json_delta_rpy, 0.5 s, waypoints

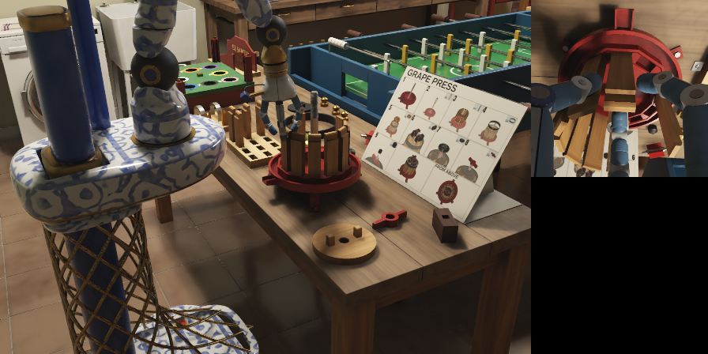R 334 -124 182, 8 -3 -100, 50 87 2, 40, tips 0 -28 147, 23 14 146, -25 14 147. Base. Camera -315 -1265 707, 41 79 -45, 88 -48 -4

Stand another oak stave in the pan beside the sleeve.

{"arm": {"position": {"x": 4.2, "y": 70.9, "z": 33.1}, "rotation": {"roll": 0.5, "pitch": 1.3, "yaw": -0.7}, "thumb": {"thumb_x": 0.0, "thumb_y": -0.3, "thumb_z": 0.0}, "index": {"index_x": 0.9, "index_y": -0.3, "index_z": 0.0}, "middle": {"middle_x": 1.0, "middle_y": -0.3, "middle_z": -0.2}}, "base": {"forward": -0.2, "left": 0.1, "turn_left": 0.0}}
